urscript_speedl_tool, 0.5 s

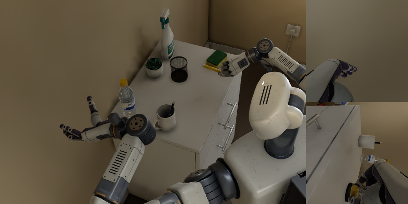R 201 1293 1240, -65 61 44, -60 -7 -79, 5, tips 15 33 124, 16 61 125, 7 44 66, -10 42 59, -22 40 54. L -315 894 720, -62 -4 78, 72 -43 55, 96, tips 15 12 123, 21 -106 124, 4 -106 125, -13 -107 122, -28 -104 102. Base. Camera 1360, -7 76 64, 100 9 0

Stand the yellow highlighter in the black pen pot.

speedl(in_tool([-0.072, 0.012, -0.031, -0.10, 0.07, 0.39]), a=5) # right
rq_move(255) # right
set_thumb([0.000, 0.000, 0.000]) # right
set_index([0.000, 0.000, 0.000]) # right
set_middle([0.000, 0.000, 0.000]) # right
set_ring([0.000, 0.000, 0.000]) # right
set_little([-0.001, 0.002, 0.000]) # right
speedl(in_tool([0.000, 0.000, 0.000, 0.00, 0.00, 0.00]), a=5) # left
rq_move(0) # left
set_thumb([0.000, 0.000, 0.000]) # left
set_index([0.000, 0.000, 0.000]) # left
set_middle([0.000, 0.000, 0.000]) # left
set_ring([0.000, 0.000, 0.000]) # left
set_little([0.000, 0.000, 0.000]) # left
set_base([0.000, 0.000, 0.000])
